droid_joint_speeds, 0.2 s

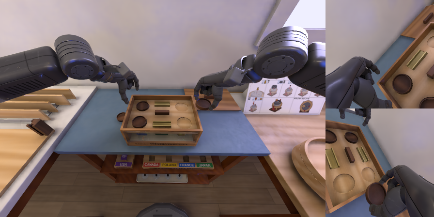R joints 120 55 -84 116 89 -71 30, 499 -154 165, 0 0 -100, 83 56 0, 33, tips 15 14 124, 15 79 125, 7 45 63, -10 42 57, -22 41 51. L joints 121 47 -90 111 76 -66 49, 558 126 156, 7 -7 -99, -93 34 -9, 46, tips 15 -5 125, 15 -88 125, 7 -44 74, -10 -41 66, -21 -40 59. Torso joints 141. Base. Head 0 32. Camera 199 0 436, 70 0 -71, 0 -100 0

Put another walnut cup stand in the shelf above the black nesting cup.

[0.04, -0.62, -0.18, -0.63, 0.16, 0.25, -0.44, 0.82, 0.000, 0.000, 0.000, 0.000, 0.000, 0.000, 0.000, 0.000, 0.000, -0.002, 0.009, -0.006, 0.000, 0.000, 0.000, -0.11, 0.55, -0.02, -0.36, 1.04, 0.34, -1.58, 0.52, 0.000, 0.000, 0.000, 0.000, 0.000, 0.000, 0.000, 0.000, 0.000, 0.000, 0.000, 0.000, 0.000, 0.000, 0.000, -0.013, 0.000, 0.000, 0.00, 0.00, 0.00]
